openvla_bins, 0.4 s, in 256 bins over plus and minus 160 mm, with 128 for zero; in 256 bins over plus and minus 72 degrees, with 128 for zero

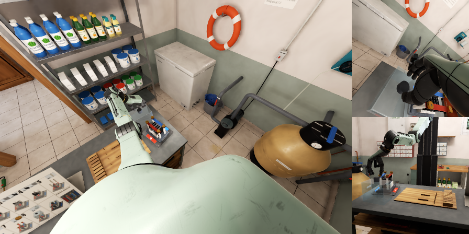R -308 -79 963, 0 58 81, 83 -46 33, 52, tips 19 21 148, 31 92 150, 8 91 150, -13 48 80. Base. Camera 940, 0 -58 -82

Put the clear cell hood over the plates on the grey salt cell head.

128 142 148 128 128 128 115 128 128 128 128 128 128 128 128 128 128 128 128 128 128 128
